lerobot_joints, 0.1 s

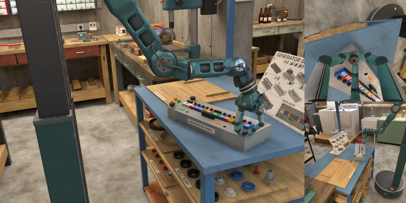R joints 5 23 65 -20 -63 -140, 532 -59 81, -11 9 -99, -76 64 15, 27, tips 0 -24 152, 15 9 151, -20 12 153. Torso joints 828. Base. Camera -8 -963 576, 20 92 -34, 97 -24 -6
{"j1.pos": 4.7, "j2.pos": 22.9, "j3.pos": 65.5, "j4.pos": -19.9, "j5.pos": -63.1, "j6.pos": -139.6, "grip.pos": 18, "thumb_x.pos": 0.0, "thumb_y.pos": -24.3, "thumb_z.pos": 152.1, "index_x.pos": 15.4, "index_y.pos": 8.9, "index_z.pos": 151.0, "middle_x.pos": -20.2, "middle_y.pos": 11.7, "middle_z.pos": 152.6, "t1.pos": 828.5, "forward.pos": 0.0, "left.pos": 0.0, "turn_left.pos": 0.0}

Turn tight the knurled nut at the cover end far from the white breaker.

{"j1.pos": 6.4, "j2.pos": 22.0, "j3.pos": 66.9, "j4.pos": -7.9, "j5.pos": -58.2, "j6.pos": -164.9, "grip.pos": 17, "thumb_x.pos": 0.0, "thumb_y.pos": -24.5, "thumb_z.pos": 152.1, "index_x.pos": 13.8, "index_y.pos": 7.8, "index_z.pos": 150.2, "middle_x.pos": -19.8, "middle_y.pos": 11.7, "middle_z.pos": 152.5, "t1.pos": 828.5, "forward.pos": 0.0, "left.pos": 0.0, "turn_left.pos": 0.0}
